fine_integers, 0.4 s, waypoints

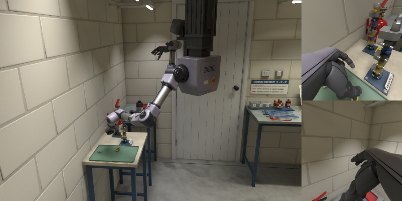R 579 -122 691, 45 50 -74, 89 -24 38, 96, tips 15 -12 123, 26 105 124, 5 106 125, -16 106 122, -40 102 103. L 451 446 138, -2 -45 -89, -99 -14 9, 32, tips 15 -14 124, 23 -79 125, 5 -44 74, -11 -40 66, -27 -38 60. Base. Camera -1016 1383 912, 71 -64 -28, -67 -74 -2
57864,-12158,69060,-21493,-18773,-10969,9600,1501,-1204,12307,2592,10541,12444,500,10633,12533,-1610,10617,12174,-3972,10201,10319,45138,44622,13848,20954,-17706,4039,3228,1482,-1404,12433,2338,-7886,12527,500,-4378,7409,-1133,-4029,6562,-2706,-3771,5952,0,0,0

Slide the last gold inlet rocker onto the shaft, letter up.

57877,-12164,69067,-21505,-18773,-10978,9600,1499,-1201,12307,2592,10539,12445,500,10631,12533,-1610,10615,12175,-3972,10200,10320,42662,46076,7623,25219,-12278,5517,3249,1496,-1429,12432,2330,-7903,12528,500,-4379,7420,-1152,-4027,6572,-2713,-3768,5882,-6,-1,1
